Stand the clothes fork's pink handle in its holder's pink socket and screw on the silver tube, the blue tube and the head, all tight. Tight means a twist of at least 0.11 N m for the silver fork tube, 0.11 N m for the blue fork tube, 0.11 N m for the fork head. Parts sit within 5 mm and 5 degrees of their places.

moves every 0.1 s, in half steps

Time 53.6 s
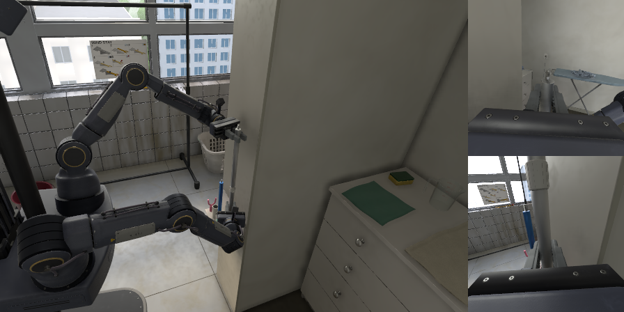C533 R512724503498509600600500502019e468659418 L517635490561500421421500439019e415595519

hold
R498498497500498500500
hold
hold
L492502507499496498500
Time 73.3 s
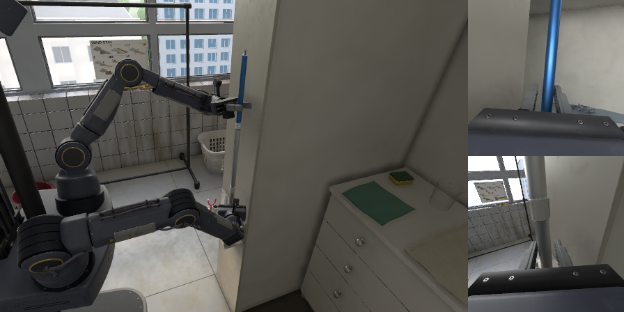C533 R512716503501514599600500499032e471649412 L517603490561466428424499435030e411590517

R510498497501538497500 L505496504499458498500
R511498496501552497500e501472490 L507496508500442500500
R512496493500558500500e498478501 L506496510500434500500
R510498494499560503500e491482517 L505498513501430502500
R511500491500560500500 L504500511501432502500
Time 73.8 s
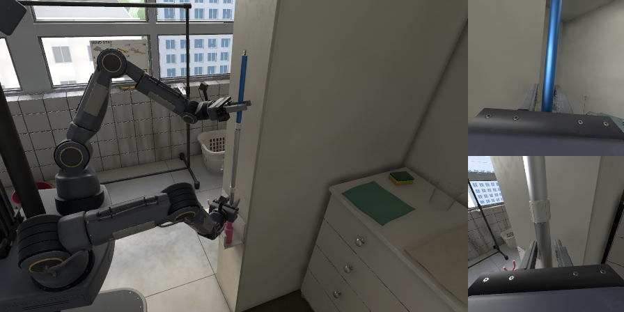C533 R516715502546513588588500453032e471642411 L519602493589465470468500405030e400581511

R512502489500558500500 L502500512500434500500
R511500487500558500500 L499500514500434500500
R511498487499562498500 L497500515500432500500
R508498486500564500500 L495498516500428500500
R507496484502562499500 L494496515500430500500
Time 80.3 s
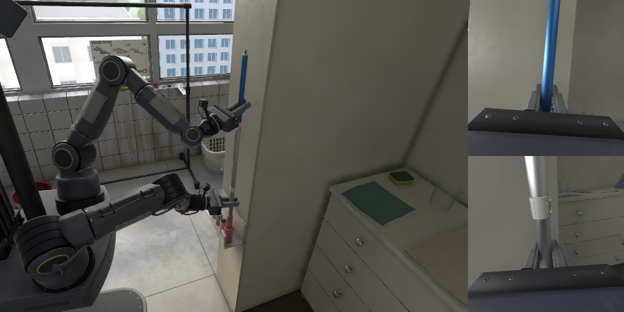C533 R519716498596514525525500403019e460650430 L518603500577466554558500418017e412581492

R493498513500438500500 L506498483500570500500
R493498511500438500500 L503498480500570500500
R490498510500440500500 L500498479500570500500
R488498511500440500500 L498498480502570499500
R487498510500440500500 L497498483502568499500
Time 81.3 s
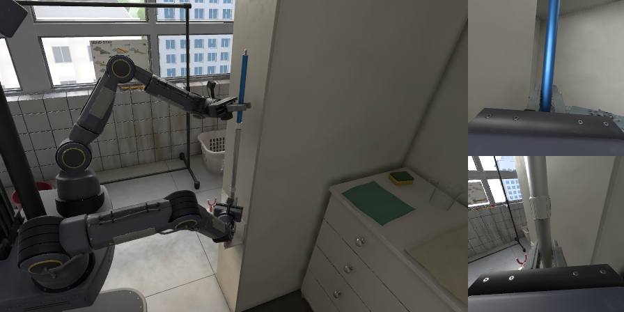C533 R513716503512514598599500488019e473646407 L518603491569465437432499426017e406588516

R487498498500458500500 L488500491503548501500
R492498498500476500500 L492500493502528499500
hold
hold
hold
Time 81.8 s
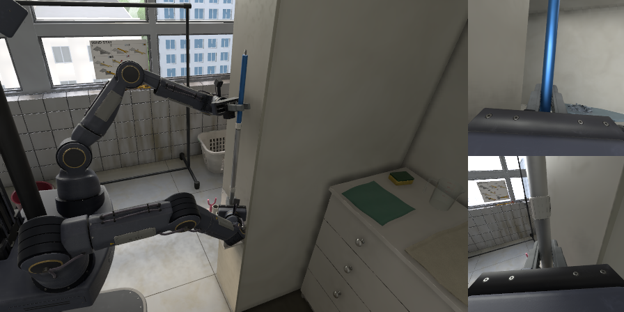C533 R512716503497514599600500503019e472651410 L517603490557466425421500439017e412593519

hold
R499496498500502500513 L499498498500498500513
R499496498500506500500 L499498498500494500500
R502496499502514499500 L500496500499482498500
R505496497502526499500 L503496501499470498500
R510496497500542500500 L505496504500452500500
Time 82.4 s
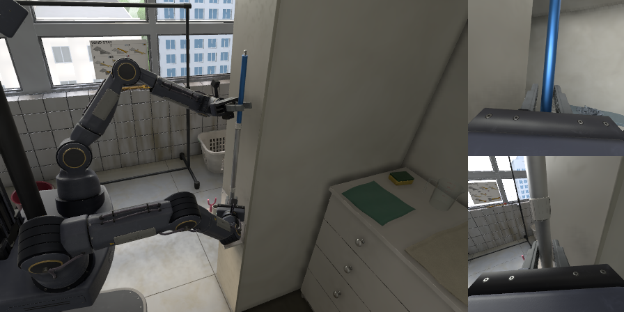C533 R513716503508513599600500492031e473648408 L518603491566465434429500429030e408590518

R513498495500556500500e503476485 L508498509500438500500
R510498494500560500500e498486501 L505498513500432500500e463464468
R509500492500560500500e491492521 L505500513501430502500
R512500489500560500500 L502500512501432502500
R512502489498560501500 L501500513500434500500
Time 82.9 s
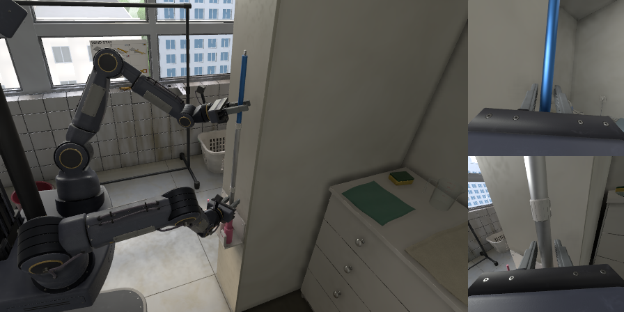C533 R516716502558513580581500441032e472644410 L519603494593465485483500401030e399581509

R512500489499560498500 L500498516500432500500
R510498485499562498500 L497498515500430500500
R507498484500562500500 L494498515500430500500
R507496484502562499500 L493498516500428500500
R506496483501562497500 L490496515500430500500
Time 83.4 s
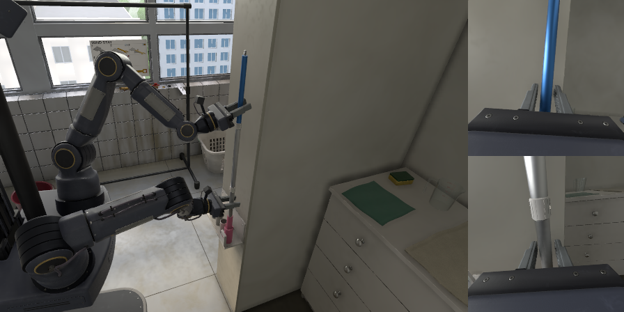C533 R519716498592514536536500407032e464649426 L519603499583466544547500412030e408580496

R502498483499562498482 L487496510500432500482
R498498485500552500500 L488498507501440497500
R498496488502540499500 L489498504501454497500
R500496491502522499500 L493496499499476498500
R499496498502504499500 L496496498499496498500
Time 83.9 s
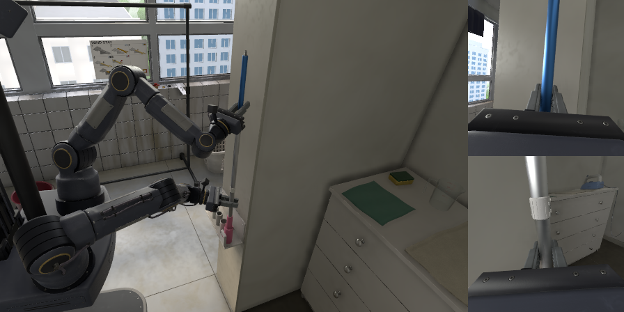C533 R519716495599514496496500400019e454659437 L517604501555467576581500441017e421586485

R499496503499488498500 L500496496501514497500
R500496504499474498500 L503496494501528497493
R499496510502458499492 L507496492500546500500
R498496513502446499500e542458449 L509496488500560500500
R493496513500440500500e543458441 L507496484502568499500
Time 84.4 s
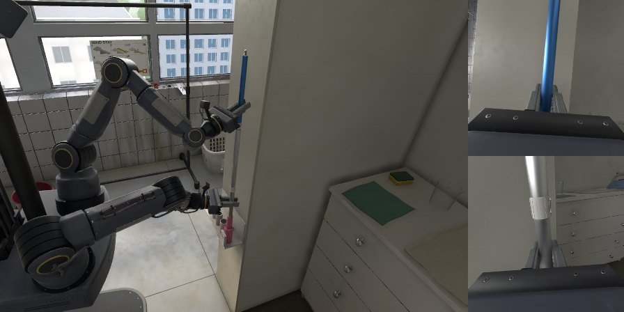C533 R519716498596513525525500403019e461651429 L519603500576466555558500419017e412581492

R493498513500438500500 L505496481502572499500
R492498514500438500500 L504498482500572500500
R489500513500438500500 L501498481500572500500
R488498511500440500500 L498498480500568500500
R488498507500440500500 L496496481502566499500
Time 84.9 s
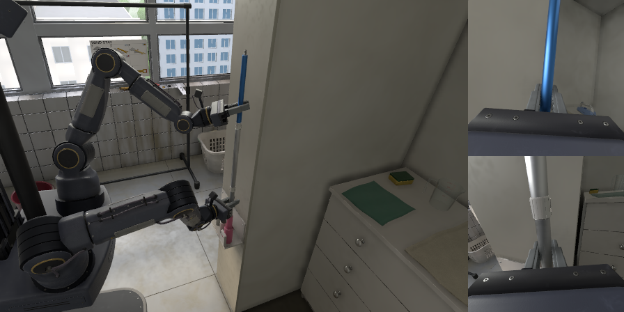C533 R517716501567513573574500433019e470644414 L520603495594465496496499400017e400580507

R486498508500440500500 L495498482502566499500
R487498505500442500500e512508473 L495498482502566499500
R486498503500442500500e502510496 L492498482502568499500
R483498503500440500500e499522510 L488498484500570500500
R485500502500448500500 L488500486501560502500
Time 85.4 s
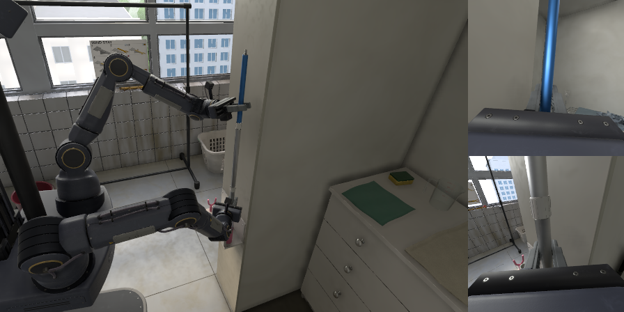C533 R514716503518514597598500482019e473646408 L518603491573465442438500422017e405588517

R488498500500458500500 L490498490503548501500
R490498499500474500500 L492498493502530499500
R495498498500490500500 L494498497500512500500
L495496496
hold
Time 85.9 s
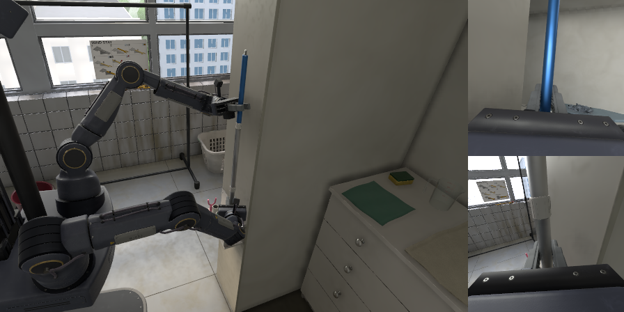C533 R512716503497514599600500503019e472650411 L517604490558466426421500439017e412593519

hold
hold
R499498498500502500513 L498498497500498500513
R499498498500504500500 L499498498500494500500
R501496497502514499500 L500496500500484500500
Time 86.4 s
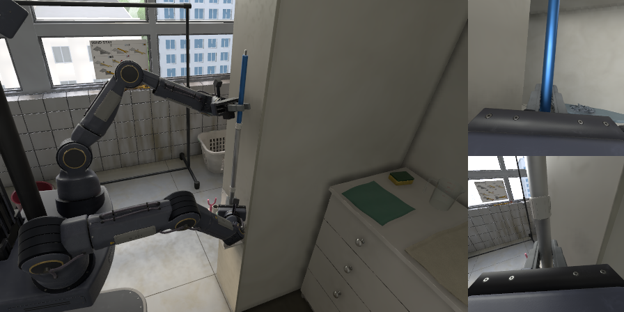C533 R512716503500514599600500500024e472650411 L517604490560466428423500436022e411593519

R505496497502528499500 L504496502500470500500
R510498497500542500500 L506498506500452500500
R514498497500554500500 L508498509500438500500
R512498493500558500500e500488500 L506498510500432500500
R511498491500560500500e490488524 L504500511500430500500
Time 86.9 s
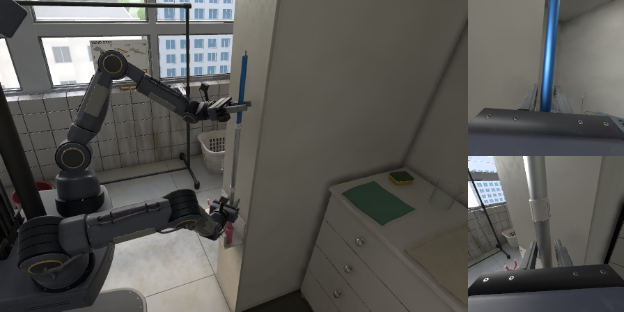C533 R516716502544513589590500456032e473645407 L519603493588465468466500406030e401584514

R511500491500560500500 L502500512501432502500
R510502490500560500500 L502500515501434502500
R511498487500562500500 L499500514500434500500
R510498485500562500500 L497500515500430500500
R509498483499562498500 L495498516500428500500
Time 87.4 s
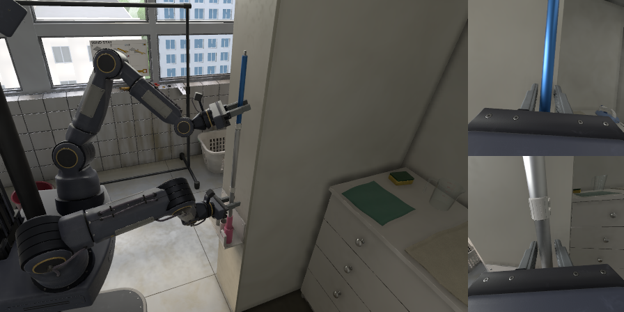C533 R518716499585514552552500415032e467645420 L519603497590466526528500404030e403579503

R507496484499564498500 L493496516500428500500
R505496484502564499500 L490498515499430498500
R502496483502562499482 L488498511499430498482
R501496486499552498500 L488498507500440500500
R499496487499540498500 L488496502502454499500
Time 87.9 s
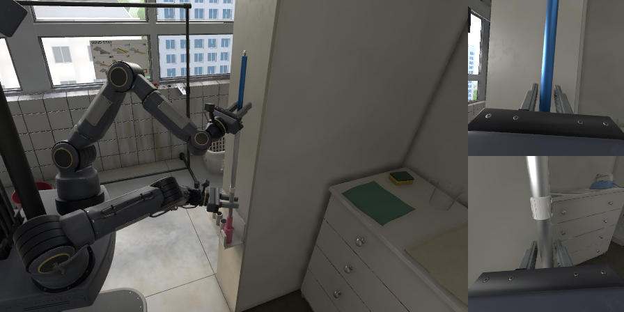C533 R520716496599514501501499400032e456656435 L517604501560467573577501436027e419584489

R498496492502522499500 L491496500501476497500
R498496497502502499500 L496496498501496497500
R499496503501486497500 L500496496499514498500
R500496504501474497500 L503496494499528498500
R499494510500460500492 L507496492502546499493
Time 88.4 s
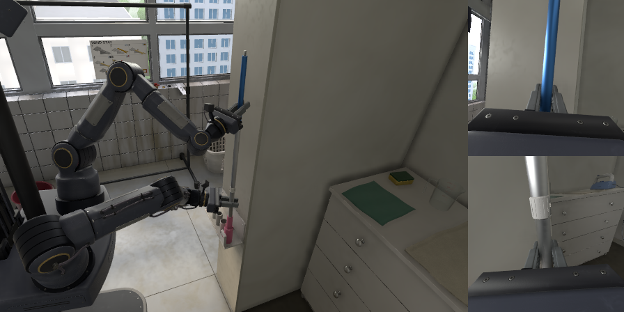C533 R520716496599514510510500400019e456656435 L518604500566466567571500430017e419584488

R498496513500446500500e542456449 L509496488502560499500
R496496514500440500500e543458441 L507498484500568500500
R493498513500438500500 L505498481500572500500
R491496512500438500500 L503498480500572500500
R490498510500440500500 L503498480502568499500
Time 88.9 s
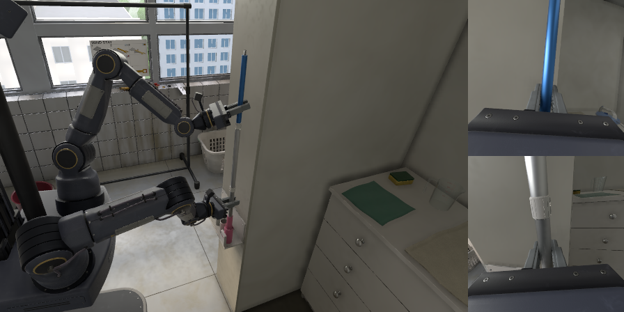C533 R518716500582513556557500418019e466645421 L520603497592465521522499402017e403580502

R490498510500440500500 L500500479502570499500
R487498510500440500500 L496498481500568500500
R486496508500442500500 L495498482500566500500
R487496505500442500500e515510466 L493498483502566499500
R486498503502440499500e507516487 L491500484502568499500
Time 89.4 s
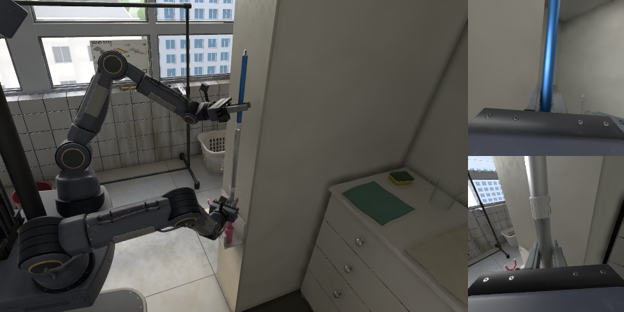C533 R515716503534514593594500465019e473644408 L519603492583465457454500411017e401584514

R485498502502438499500 L489500485502570499500
R485498502500446500500 L488500486503562501500
R487498498500458500500 L490500490503548501500
R492498498500476500500 L492500493500528500500
R495498498500490500500
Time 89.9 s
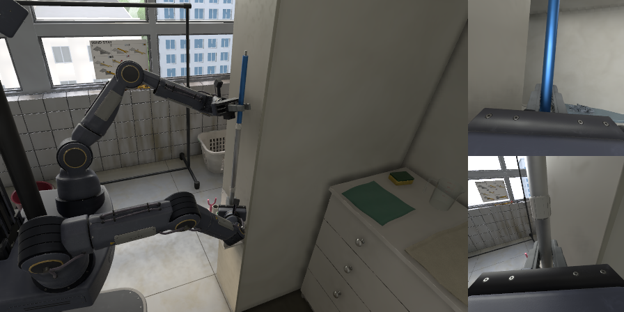C533 R512717503498514599600500502019e472651410 L517604490558466426421499438017e411594520

L495498496502502499500
hold
hold
hold
R499496498500502500513 L499498498500498500513
R501496497500506500500 L499498498500494500500
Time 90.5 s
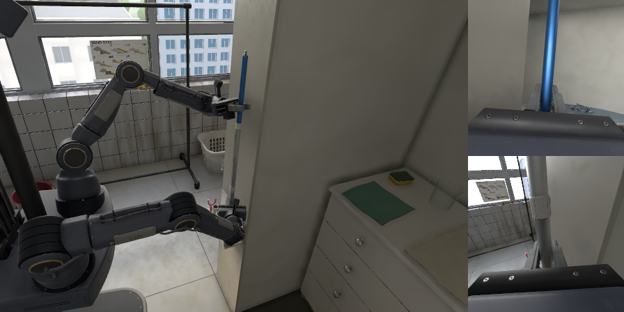C533 R512716503498514599600500502019e472651410 L517604490558466427422500438017e411594520

R503494498502516499500 L502496499500484500500
R505494497502526499500 L504496502500470500500
R510498497500542500500 L506496506500452500500
R513498495500556500500 L508498509502438499500
R509500492500558500500e499486498 L505498509502434499500
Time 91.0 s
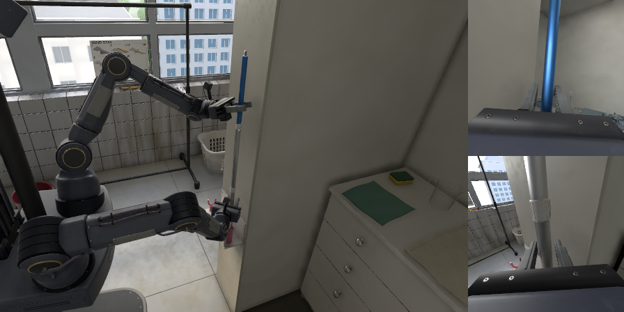C533 R515716503534513593594500466032e474646406 L519603492583465456453500412030e403586517

R509500492500558500500 L504500511500434500500
R511500491500558500500 L503500514498434501500
R512500489498558501500 L501500513500434500500
R512498489500560500500 L499498514500432500500e519486448
R511498487499562498500 L497498515500430500500
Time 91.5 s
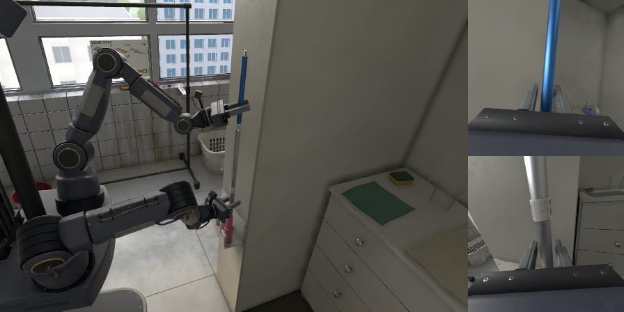C533 R518716500578514562562500422032e469645415 L520603496593465513514500401030e401580507

R507498484499562498500 L494498515500428500500
R507496484501562497500 L493498516500430500500
R506498483502562499500 L492496514500430500500
R504498482500564500482 L488496511499428498482
R500496484500554500500 L486498508499438498500
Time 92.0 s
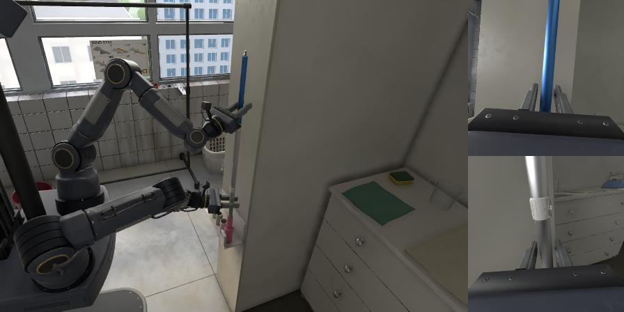C533 R520716497598515510510500401032e459654431 L518604500567466566570500429030e416583492

R498496488501542497500 L489498504500452500500
R498496492501524497500 L491496500502474499500
R498498497500504500500 L496496498501494497500
R498498501500488500500 L501496497499512498500
R500496504502476499500 L503496494499526498493
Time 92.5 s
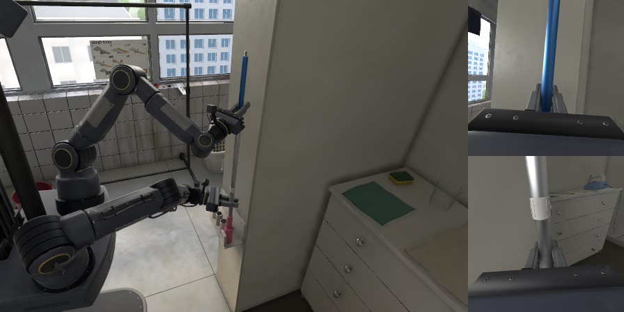C533 R520716496599514499499500400019e455658436 L517604501558466574579500439017e421586487

R499496510502460499492 L506496490501544497500
R498496513499448498500e540458452 L509496488502560499500
R493496513500442500500e542462444 L507496484500568500500
R493498513500438500500e538464442 L505498484500572500500
R493498511500438500500 L503498480500572500500
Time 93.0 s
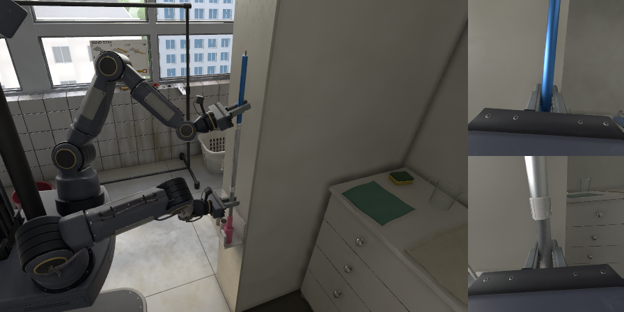C533 R519716499585513550551500414019e465647423 L520604498590465528530499404017e406580500

R491498512500438500500 L501498481502570499500
R488498511500438500500 L500496479502570499500
R487498510500440500500 L498498480500568500500
R486498508500442500500 L495498482500566500500
R487498505502442499500e512508473 L493496483502568499500
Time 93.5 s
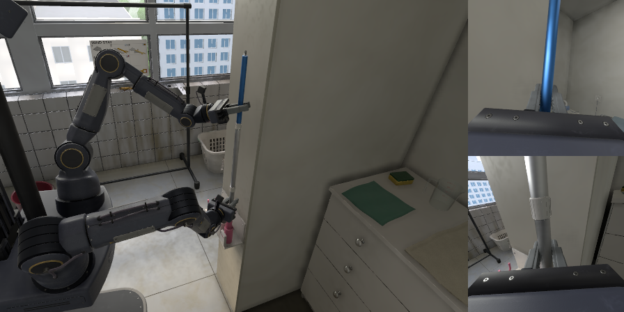C533 R515716502546514588589500454019e472644408 L519604493588465469467499406017e400583512

R486496503502440499500e502508496 L493496483502570499500
R484498504500438500500e499522510 L489498485502570499500
R485500502500444500500 L488500486502562499500
R487498498500456500500 L489498488502550499500
R490496499502474499500 L491496492502530499500
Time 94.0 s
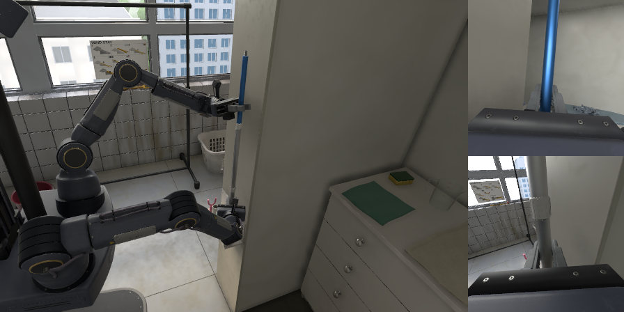C533 R512716503499514599600500501019e472649410 L517604490560465428423500436017e410593520

L494498494502514499500
hold
hold
R499496498500500500513 L499496498500498500513
R499496498500504500500 L499496498500494500500
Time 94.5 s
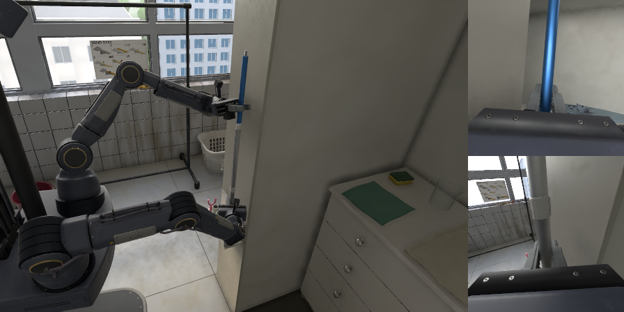C533 R512716503498514599600500502019e472651411 L517604490558465426421499438018e411594520

R503496498502516499500 L500496500502482499500
R505496497502528499500 L504498502502470499500
R510496497502542499500 L506498506500452500500
R513496495500554500500 L508498509500438500500
R512498493500560500500e499486498 L506498510500432500500
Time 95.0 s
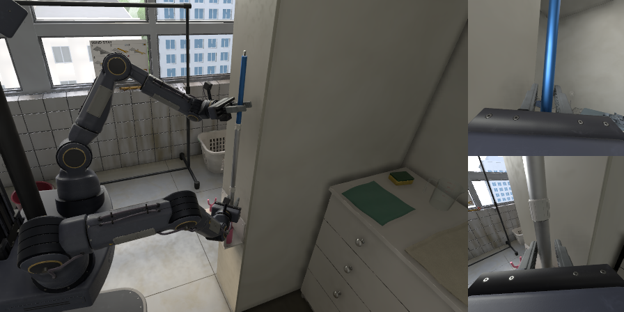C533 R515716503534513593594500466032e473646406 L519603492583465456453500411030e403587517

R512498493500560500500e490490524 L504500511500432500500
R511500491498560501500 L503500514498432501500
R510500490500558500500 L502500515498434501500
R511500487499560498500 L499500514501432502500
R510498485499564498500 L497500515501430502500
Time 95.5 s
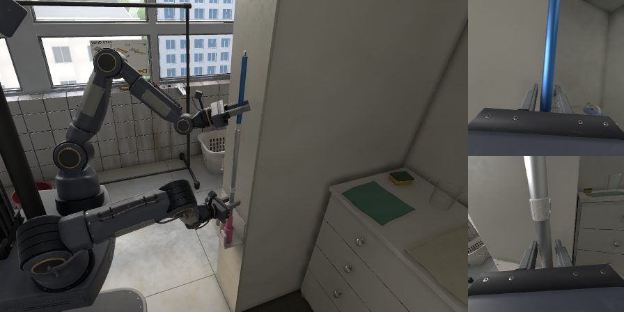C533 R518716500578514561562500421032e469644417 L520604496593466514515500401030e401580507

R507498484500562500500 L494498515500430500500
R507498484502562499500 L493498516500428500500
R506496483501562497500 L490496515499428498500
R502496483499562498480 L488498511499430498480
R501496486500552500500 L488498507500442500500
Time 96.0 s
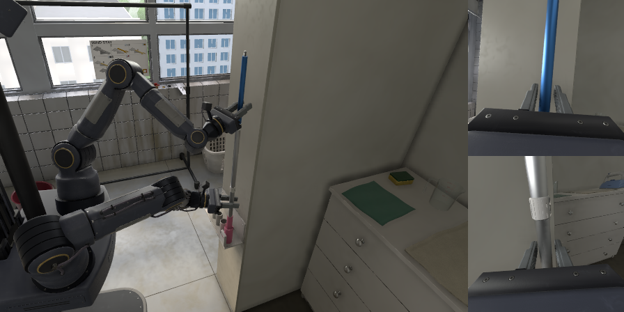C533 R519716496599514510510499400032e459654432 L518604500566467567571500430030e417584493

R500496488502540499500 L489496504502456499500
R498496492501522497500 L491496500501474497500
R498496497501504497500 L496498498499496498500
R498496501500488500500 L502498495499514498500
R498496505500474500500 L504498495501528497500
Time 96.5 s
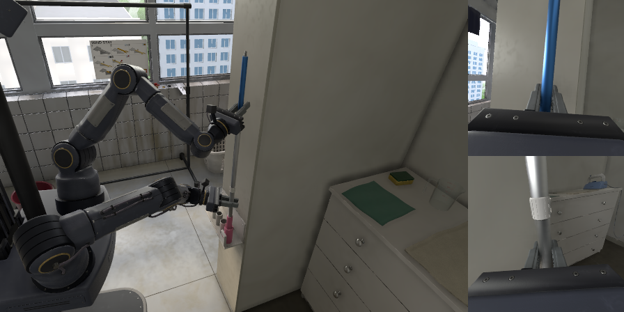C533 R520716496599514499499500400019e455658436 L517604501558466574579500438017e421586488

R499496510501460497500 L507496492501546497500
R498496513501448497490e540460450 L507496489500560500500
R495496512500440500500 L507496484500568500500
R493498513500440500500 L505498481502568499500
R493498511500440500500 L503498480502568499500
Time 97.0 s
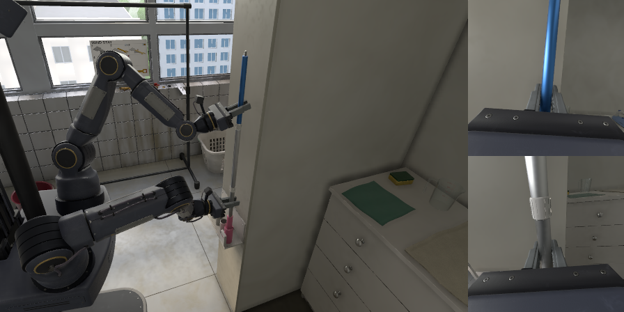C533 R519716499588513546546500411019e465647424 L520604498588466533535499406017e406580501

R490498510500442500500 L501498481500568500500
R490496510500442500500 L499498482500568500500
R489496509500440500500 L496498481502568499500
R486496508500442500500 L496498481502566499500
R487496505502442499500 L495498482502564499500
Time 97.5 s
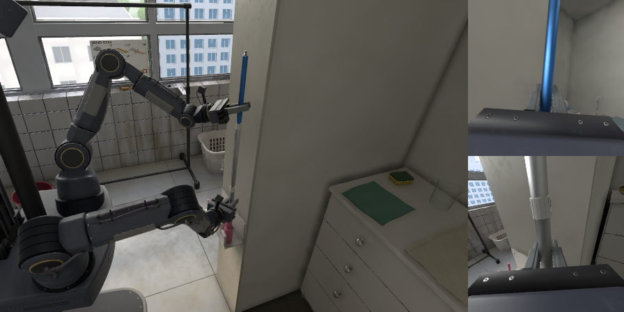C533 R515716502546514588589500454019e472643410 L520604493589465470468500405017e400583513

R487496505502440499500 L491498484502568499500
R486498503502442499500 L488498484502568499500
R487498501500448500500 L488500486501560502500
R487498498500458500500 L490500490501548502500
R490498499500472500500 L491498492502532499500
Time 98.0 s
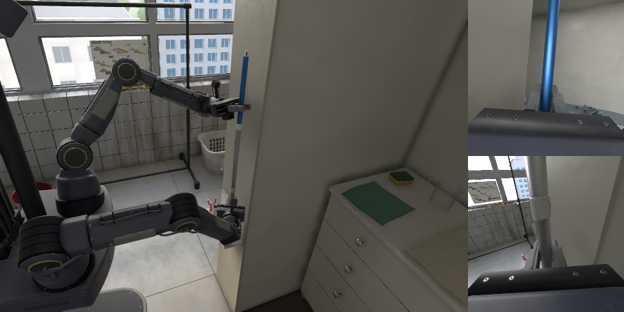C533 R513716503505514599600500495019e473649408 L518604490564466431427499432017e408592521

R492498498500482500500 L493498495501518497500
L495498496499510498500
hold
hold
R496496498502500499513 L498498497502500499513
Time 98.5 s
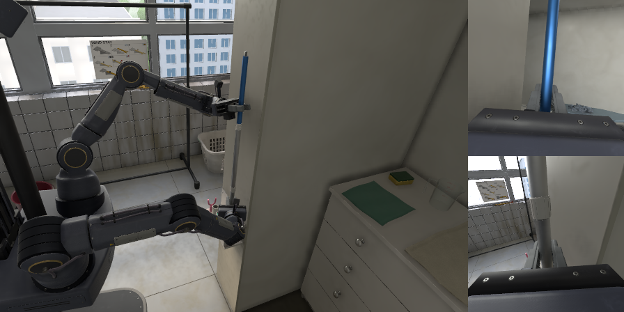C533 R512716503497514599600500503019e473651409 L517604490557465426421500439017e411594521

R499496498502502499500 L499498498502496499500
R503496498502514499500 L500496500500484500500
R506496499502530499500 L504496502500472500500
R510494497502546499500 L505496504499456498500
R513496495500556500500 L507498508500444500500
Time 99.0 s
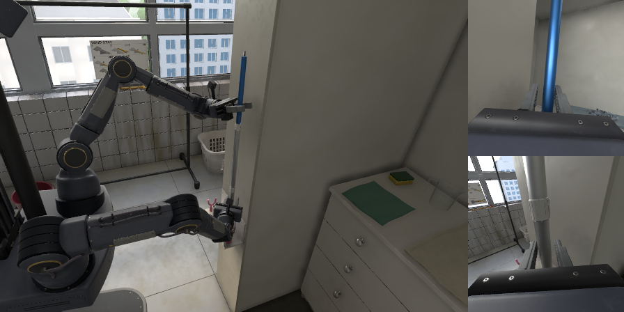C533 R514716503524513596597500476032e474647405 L519604491575465444440500420030e406590520

R512498493500558500500e507504480 L505498509501440502500
R509498492500558500478e504516491 L503498510500442500479
R509502492498550501500 L502500508500452500500
R508502491497538499500 L501502506501462502500
R503500494499522498500 L500500504501478502500
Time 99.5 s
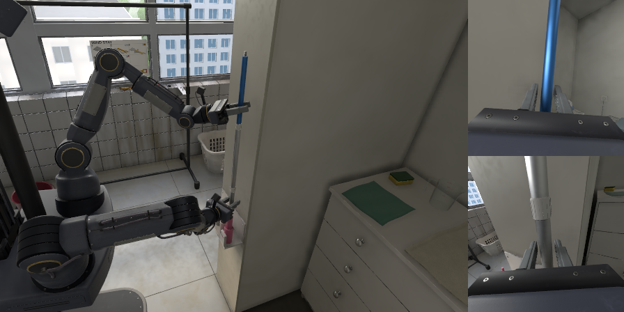C533 R517716501562514577578500437025e474648405 L520604494592466481480500402025e399583514

R501498497500506500500 L498498501500494500500
R498496501500488500500 L498498497499510498500
R495496503502474499500 L497496490499526498500
R491496505502460499500e508500470 L495496487500542500500
R487496505502448499500e502494492 L492496486502554499500
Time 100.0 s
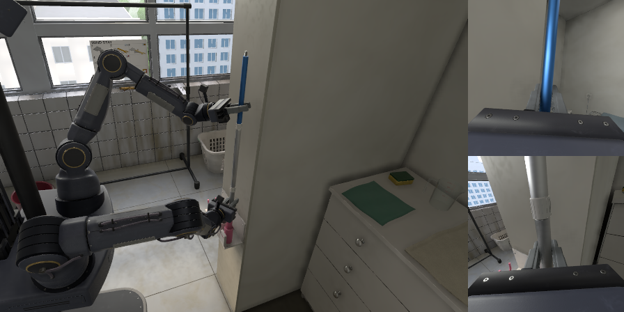C533 R516716502545513588589500454019e475648402 L519604493586466463460500408017e400584516

R485498506500440500500e495492512 L489498485502560499500
R484498504499438498500e491504526 L490500487500560500500
R486498499499448498500e492516523 L490498487500550500500
R487500498498460501500 L490500490500540500500
R489498497497474499500 L491498492502526499500
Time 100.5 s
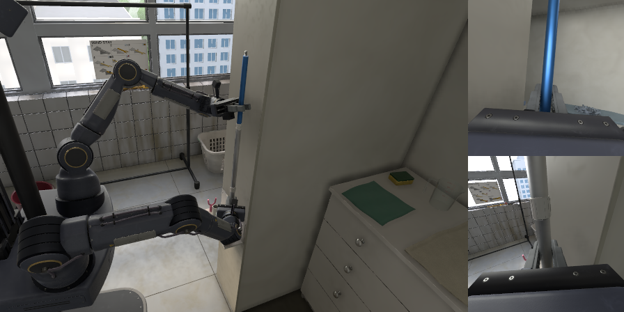C533 R512716503502514599600500498019e473650407 L517604490561466428424500435017e409593522

R492498498499484498500 L494498494502514499500
L495498496500508500500
hold
hold
hold
R496498498500498500515 L498498497500500500521
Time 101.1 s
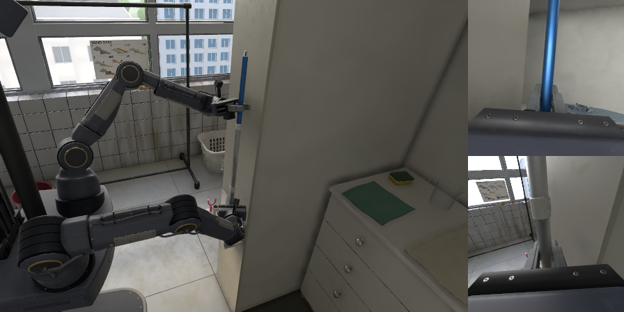C533 R512716503497514599600500503019e473651408 L517604490558466426421500439017e411595523

hold
hold
hold
R499498498
hold
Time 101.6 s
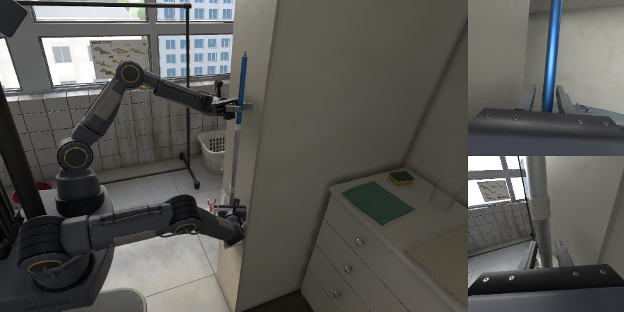C533 R512716503497514599600500503034e473652408 L517604490558466426421499439038e411595523

L495500503502498499494
L487506514502494499500
L476514530500488500500
L463528548500482500500
L457546559502476503500
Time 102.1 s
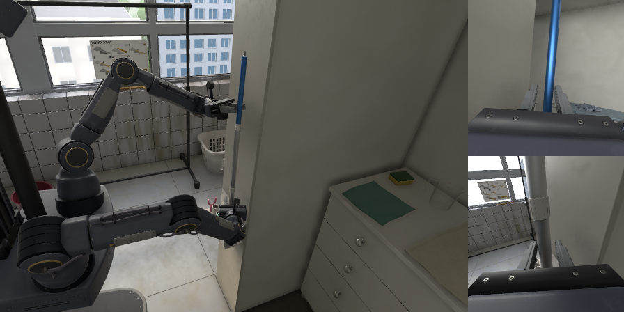C533 R512716503496514599600500504034e473652408 L511610499566466433429500430032e405593524

L458564556505472504500
L464576546507472505500
L466586542508472509500
L465590540507472512500
L465592540506472510500
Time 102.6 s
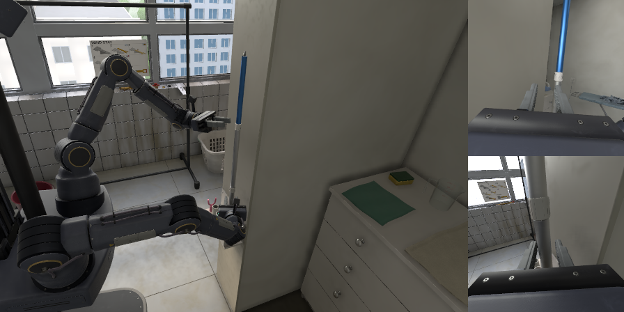C533 R512716503496514599600500504034e473652408 L501632512584476452450499413032e397591527

L465592540506472510500
L467592539507472512500
L467592539507472512500
L465592540504472511500
L464590541502472512500
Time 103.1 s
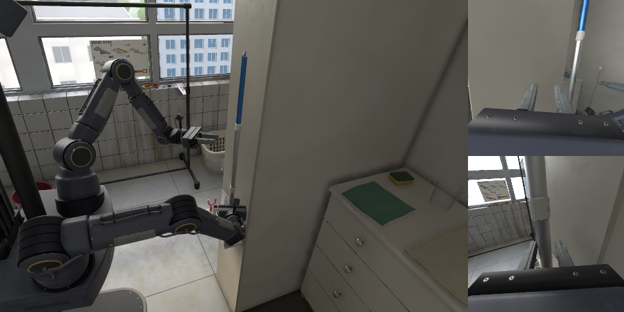C533 R512716503496514599600500504034e473652408 L492659524596488476476500403032e398596532

L462592542502472512500
L464592541502472512500
L465594540502472512500
L470594536502474512500
L475594525501478513500
